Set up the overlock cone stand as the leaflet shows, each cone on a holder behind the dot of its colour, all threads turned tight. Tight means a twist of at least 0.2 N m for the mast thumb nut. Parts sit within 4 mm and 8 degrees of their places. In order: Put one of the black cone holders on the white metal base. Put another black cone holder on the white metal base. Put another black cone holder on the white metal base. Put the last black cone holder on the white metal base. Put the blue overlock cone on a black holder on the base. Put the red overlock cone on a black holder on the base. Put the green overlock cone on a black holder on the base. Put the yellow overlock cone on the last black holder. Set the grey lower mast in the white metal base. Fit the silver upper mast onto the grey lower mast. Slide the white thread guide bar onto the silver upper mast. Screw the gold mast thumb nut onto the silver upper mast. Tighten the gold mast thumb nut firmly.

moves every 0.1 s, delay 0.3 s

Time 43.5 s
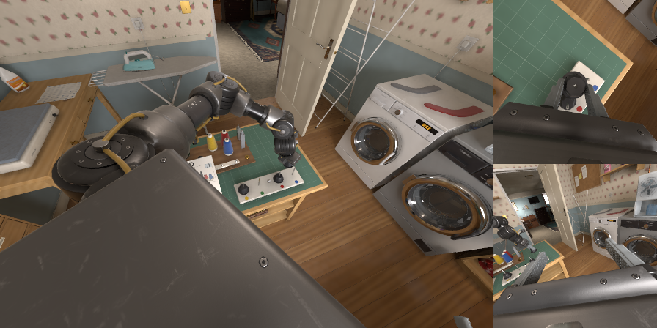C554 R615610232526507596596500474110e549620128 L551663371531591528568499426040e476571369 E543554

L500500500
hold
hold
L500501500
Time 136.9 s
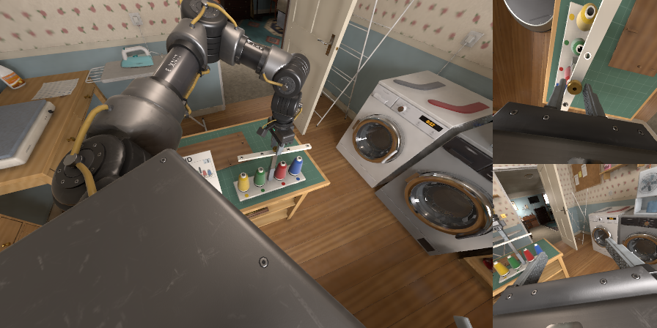C554 R615610232526507596596500474110e549620128 L525625358500600500446500584033e470532372 E543554

hold
L500500500
L500500500500501500479
L500500500
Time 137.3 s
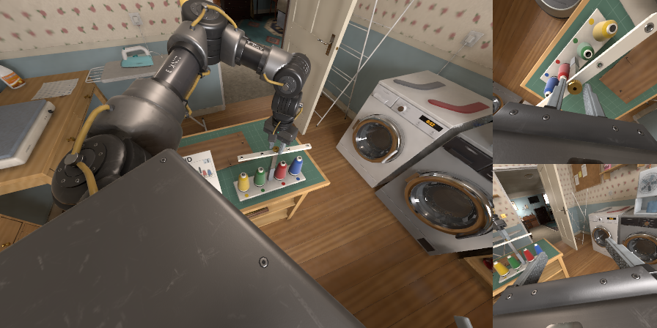C554 R615610232526507596596500474110e549620128 L525624358500600501424500565033e470533372 E543554

hold
hold
hold
hold
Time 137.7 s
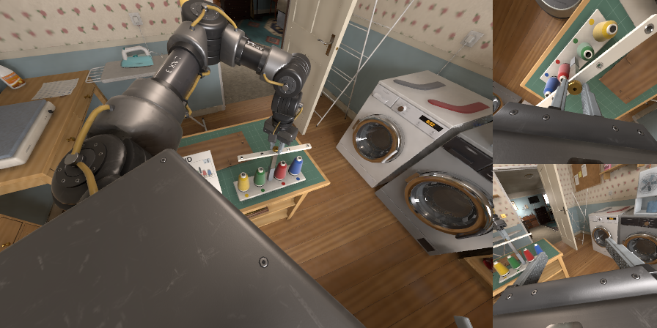C554 R615610232526507596596500474110e549620128 L525625358500600501425500566025e470533372 E543554

L500500500500522500500
L500500500500545500500e500493499
L500500500500560500500
L500500500500561500500
L500500500500561500500e502492498
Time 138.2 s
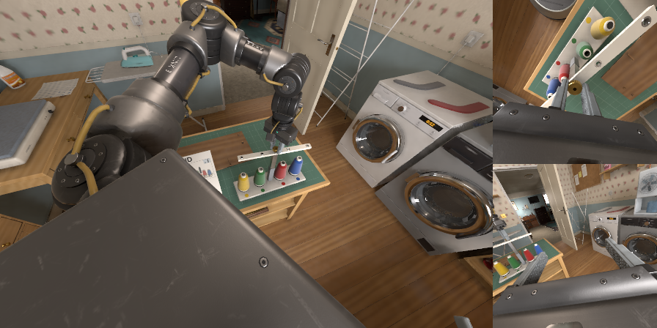C554 R615610232526507596596500474110e549620128 L525625358500600501437500578025e470533372 E543554

L500500500500561500500
L500500500500561501500
L500500500500561501500
L500500500500561500500e503491497
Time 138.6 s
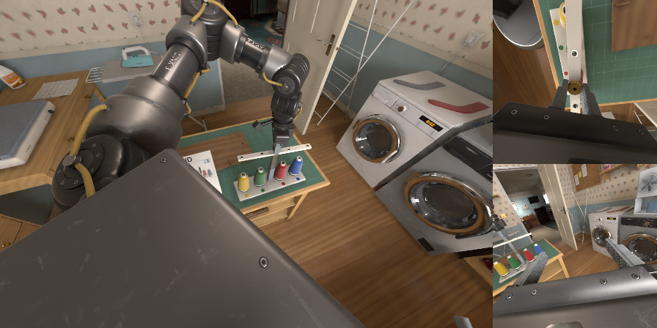C554 R615610232526507596596500474110e549620128 L525625358501600500514500599025e470531371 E543554

L499500500500560500500
L499500500501561500500
L500500500501561500500
L500500501500560500500e503492497
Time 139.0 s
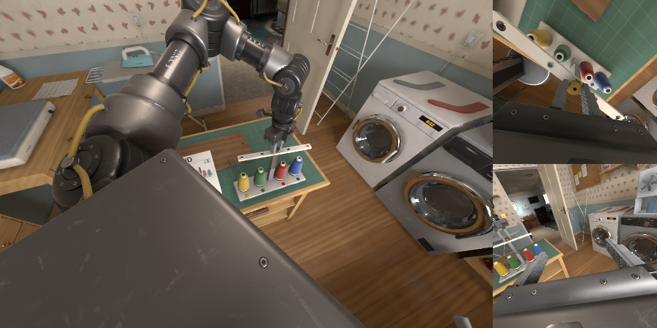C554 R615610232526507596596500474110e549620128 L525625358500600500582500557025e471528370 E543554

L500500500500561501500
L500500500500561500500e501499499
L500500500500561500500
L500500501500560500500
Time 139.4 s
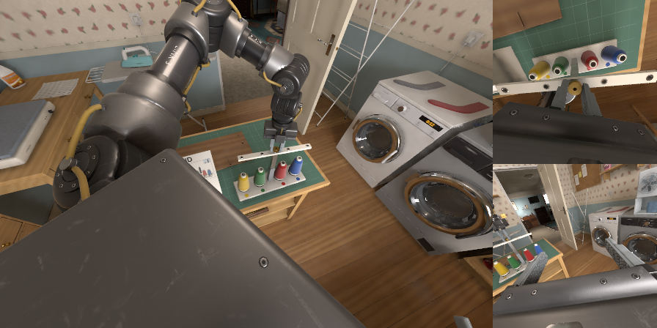C554 R615610232526507596596500474110e549620128 L525625358500600500598500479025e472525369 E543554

L500500500500561500500
L500500500501561500500e500503501
L500500500501561500500
L500500501500560500500
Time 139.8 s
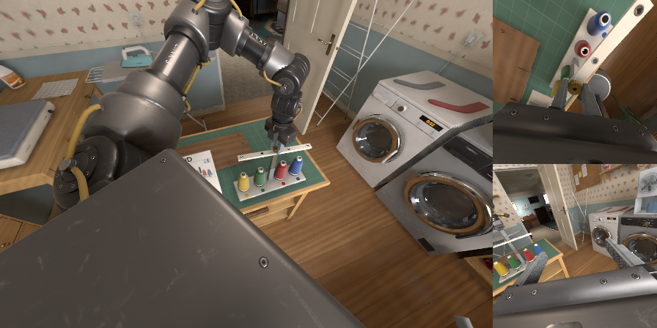C554 R615610232526507596596500474110e549620128 L525624358500600500551500414025e473524369 E543554

L500500501500561500500
L500500500501562500500e499503501
L500500500501561500500
L500500500501561500500
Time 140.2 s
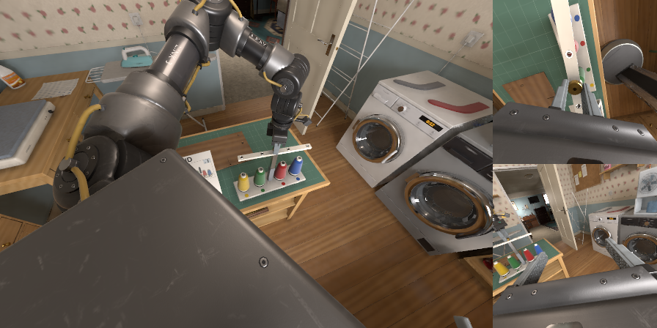C554 R615610232526507596596500474110e549620128 L525625358500600500472500404025e473524369 E543554

L500500501500561500500
L500500500500561500500
L500500500501558500500e504490496
L500500500501541500500
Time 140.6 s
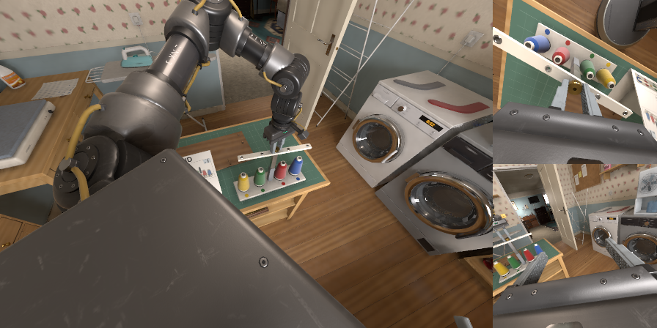C554 R615610232526507596596500474110e549620128 L525625358500600500410500456025e473524369 E543554

L500500500500521500510
L500500500500508500508
hold
hold
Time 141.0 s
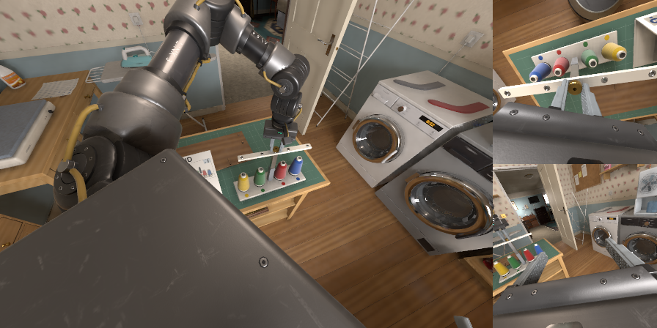C554 R615610232526507596596500474110e549620128 L525625358501600501402500522025e474521368 E543554

hold
hold
L500500500500477500500
L500500500500454500500
L500500500500440500500
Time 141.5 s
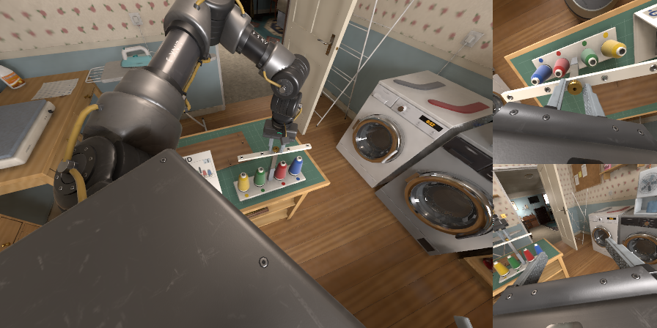C554 R615610232526507596596500474110e549620128 L525625358501600501403500524033e474521368 E543554

L500500500500440500500
L500500500500439500500e497507503
L499500500500439499500
L499500500500439499500e497505502
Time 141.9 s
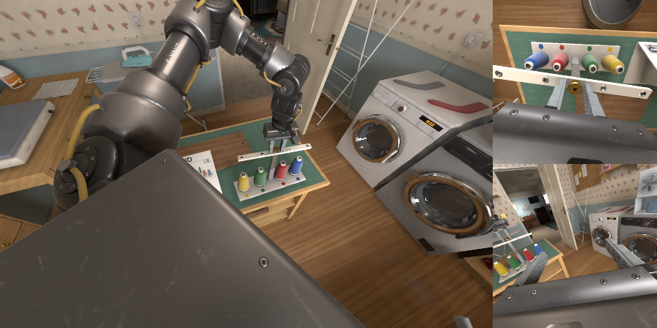C554 R615610232526507596596500474110e549620128 L525625358500600501403500476033e473523369 E543554

L499500500500439499500
L500500500500439500500
L500500500499439500500
L501500500500439500500
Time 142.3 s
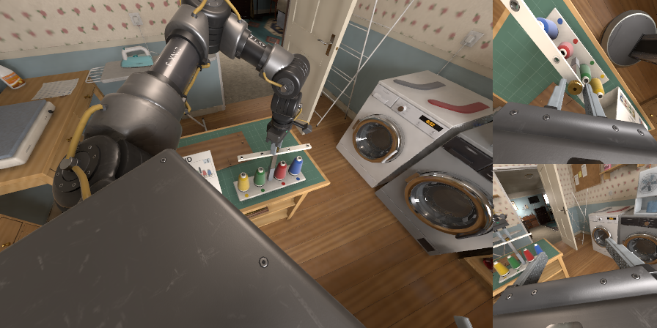C554 R615610232526507596596500474110e549620128 L524625358500600501460501408033e472526370 E543554

L500500500500439500500e499504501
L499500500500440500500
L500499500500440499500
L500500500500439499500
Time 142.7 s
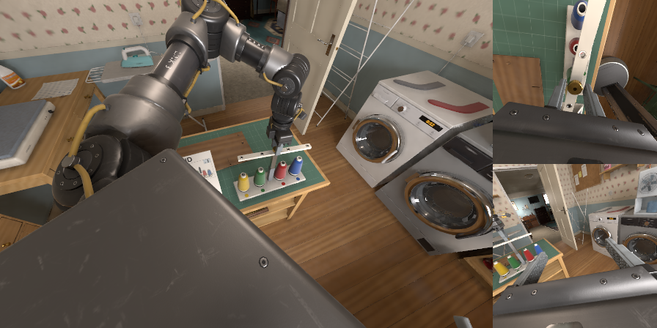C554 R615610232526507596596500474110e549620128 L525625358500600500532500405033e471529371 E543554

L500500500500439500500
L500501500500439500500e502503500
L500500500500439500500e503494498
L500500500500440500500
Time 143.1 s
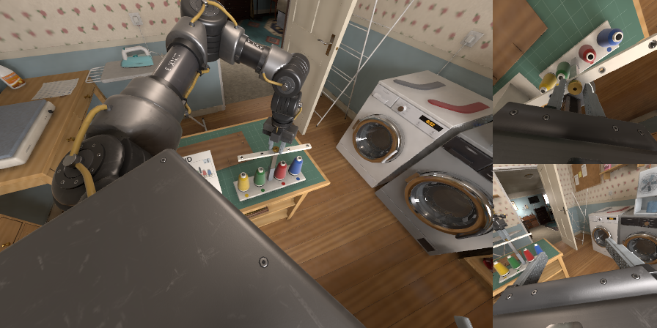C554 R615610232526507596596500474110e549620128 L525625358501600500591500458033e470532372 E543554

L500499500500439500500
L500500500500438500500e500505501
L500500500500438499500e501495499
L500500500500440499500
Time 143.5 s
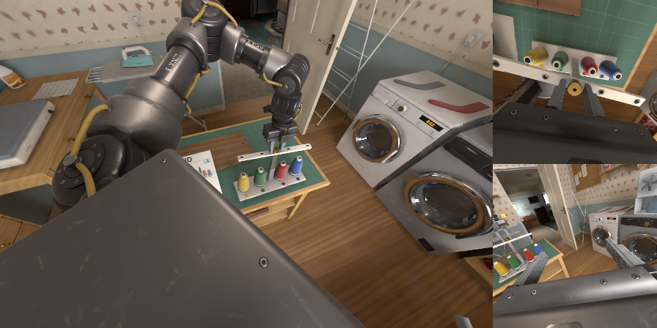C554 R615610232526507596596500474110e549620128 L525625358500600501588500547033e470532372 E543554

L500499500500440500500e500499500
L500500499499440500500
L500500500499439500500e499504501
L499500500500439499500e500497499
